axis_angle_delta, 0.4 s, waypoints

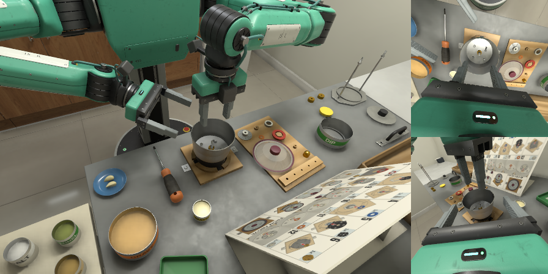R 509 -72 158, 63 73 -27, 76 -65 0, 110. L 558 1 172, 0 0 -100, -1 100 0, 54. Base. Camera 906 -230 550, -58 35 -74, 46 89 6

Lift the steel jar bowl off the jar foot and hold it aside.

right position: 1.1 2.8 -8.7; rotation: 0.89 -0.45 0.01 0.7
left position: 0.0 0.0 0.0
base: 0.0 0.0 0.0
